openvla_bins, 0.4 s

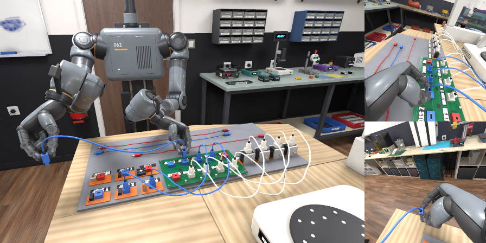R -329 76 494, 42 87 -26, -91 38 -18, 0, tips 14 34 123, 24 57 124, 6 45 63, -14 43 56. L 4 99 721, 24 92 -33, -82 0 -58, 1, tips 15 -33 123, 24 -57 125, 6 -45 63, -14 -43 56. Base. Camera 444, -1 -91 -41

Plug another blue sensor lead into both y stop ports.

128 128 128 128 128 128 0 128 128 128 128 128 128 128 128 128 128 128 128 130 134 123 127 125 128 1 128 128 128 128 128 128 128 128 128 128 128 128 128 128 128
